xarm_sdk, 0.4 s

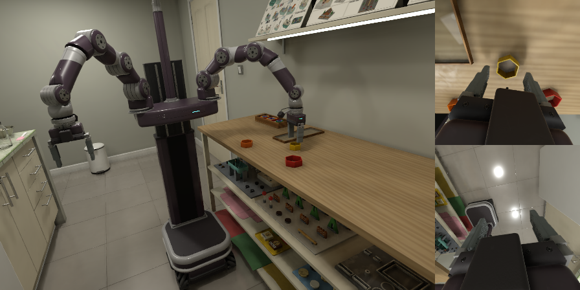R 426 -470 189, 0 0 -100, 0 -100 0, 94. L 424 484 61, 0 -1 -100, 98 -19 0, 76. Base. Camera 1365 -305 478, -88 34 -33, 40 91 -10
right.set_servo_cartesian([425.8, -470.2, 188.9, -179.9, 0.1, 0.0])
right.set_gripper_position(850)
left.set_servo_cartesian([423.8, 484.4, 61.1, -179.8, 0.4, 79.3])
left.set_gripper_position(685)
base.move(0.0, 0.0, 0.0)

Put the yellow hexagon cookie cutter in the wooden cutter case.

right.set_servo_cartesian([426.0, -470.0, 188.9, -180.0, 0.1, 0.0])
left.set_servo_cartesian([423.6, 484.0, 28.2, -179.8, 0.4, 79.3])
left.set_gripper_position(577)
